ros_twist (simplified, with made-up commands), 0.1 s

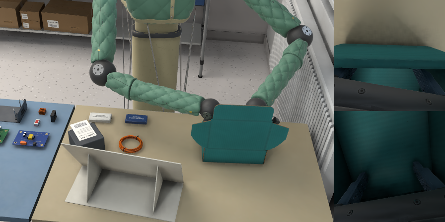R 747 203 867, 2 21 -98, 100 -8 0, 90. L 769 370 874, 6 14 -99, 96 -28 2, 100. Base. Camera 2065 -175 2147, -77 9 -63, 9 100 4

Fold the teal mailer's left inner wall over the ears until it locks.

right_twist: {linear: {x: -0.004, y: -0.001, z: 0.004}, angular: {x: 0.00, y: 0.00, z: 0.00}}
right_gripper: {position: 0.090}
left_twist: {linear: {x: 0.004, y: 0.015, z: 0.080}, angular: {x: 0.09, y: -0.40, z: 0.42}}
left_gripper: {position: 0.100}
cmd_vel: {linear: {x: 0.000, y: 0.000}, angular: {z: 0.00}}
